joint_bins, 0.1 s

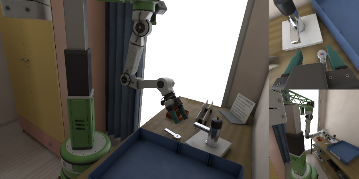R joints 25 -17 23 121 -2 -63 13, 514 -389 128, 37 -57 -73, -84 -54 0, 70. Torso joints 598. Base. Camera 129 -1162 582, 14 93 -34, 99 -13 5

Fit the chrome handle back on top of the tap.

130 121 126 123 128 140 130 189 128 128 128 128
